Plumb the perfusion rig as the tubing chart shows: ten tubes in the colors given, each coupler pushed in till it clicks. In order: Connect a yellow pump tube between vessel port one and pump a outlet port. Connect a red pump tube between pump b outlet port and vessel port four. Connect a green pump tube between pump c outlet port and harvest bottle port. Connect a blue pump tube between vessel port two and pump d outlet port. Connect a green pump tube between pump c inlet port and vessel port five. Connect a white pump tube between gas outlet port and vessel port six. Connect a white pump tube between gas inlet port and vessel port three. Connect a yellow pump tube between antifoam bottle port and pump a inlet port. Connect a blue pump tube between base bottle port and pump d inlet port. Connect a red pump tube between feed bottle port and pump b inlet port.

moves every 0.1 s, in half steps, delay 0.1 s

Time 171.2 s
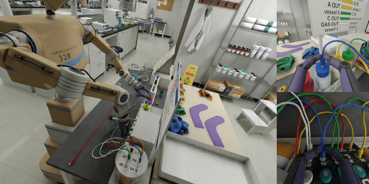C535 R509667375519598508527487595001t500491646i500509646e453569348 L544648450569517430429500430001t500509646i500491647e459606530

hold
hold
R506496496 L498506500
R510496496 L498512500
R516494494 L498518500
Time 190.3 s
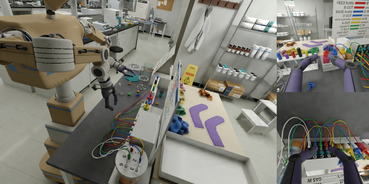C535 R486628390528596506527486595026t500478646i500521646e448542339 L510628490589518457457500410025t500521646i500479646e436592568

hold
hold
hold
hold
hold
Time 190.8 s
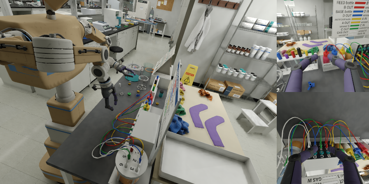C535 R486628390528596506527486595026t500478646i500521646e448542339 L510629490589518457457500410025t500521646i500479646e436593568

done
